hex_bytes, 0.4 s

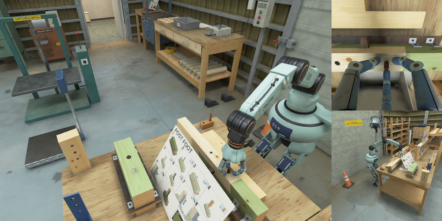R 251 689 520, 0 100 -2, -9 -2 -100, 31, tips 0 -24 148, 20 12 147, -20 12 148. Base. Camera 845, -1 58 81, 100 2 0

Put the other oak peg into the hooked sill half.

7E65F66B87BF76A88ECDA8008307EF8008008008117F97FE800800800
